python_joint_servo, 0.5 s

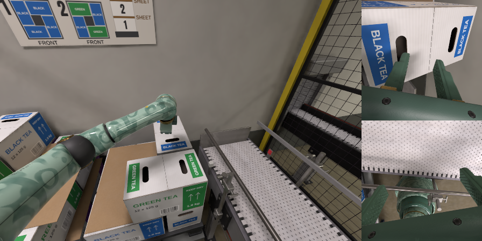R joints 51 137 -36 132 -81 90 -158, 273 -449 742, -1 1 -100, -65 -76 0, 110. L joints 80 30 -61 80 70 -106 2, 703 250 596, 50 22 -84, 80 25 55, 38. Torso joints 223. Base. Head 17 33. Camera 203 26 996, 80 25 -55, 29 -96 0
right.servo_j([0.889, 2.390, -0.620, 2.301, -1.421, 1.575, -2.757])
right.gripper.move(0.110)
left.servo_j([1.399, 0.519, -1.063, 1.388, 1.223, -1.850, 0.027])
left.gripper.move(0.038)
torso.move(0.223)
base.move(0.000, 0.000, 0.000)
head.move(0.298, 0.580)

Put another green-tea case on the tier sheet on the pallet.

left.servo_j([1.431, 0.720, -0.995, 1.611, 1.407, -1.858, -0.344])
left.gripper.move(0.044)
head.move(0.297, 0.577)
